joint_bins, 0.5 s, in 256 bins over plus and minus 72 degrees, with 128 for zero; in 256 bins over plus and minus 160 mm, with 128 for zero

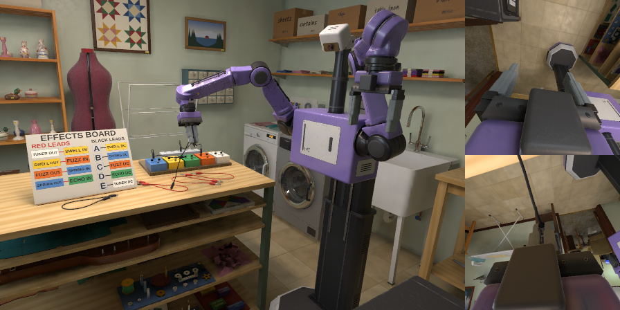R joints 144 -2 -32 83 77 -102 83, 535 -324 1125, 2 48 -88, -100 3 0, 11. L joints 170 -20 -47 93 59 -115 -6, 383 394 1303, 0 0 -100, 0 -100 0, 94. Torso joints 774. Base. Camera 1057 857 1413, -50 -82 -26, -86 51 3

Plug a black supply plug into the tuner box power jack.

128 128 128 128 128 128 128 0 128 128 128 128 128 128 128 255 128 128 128 128
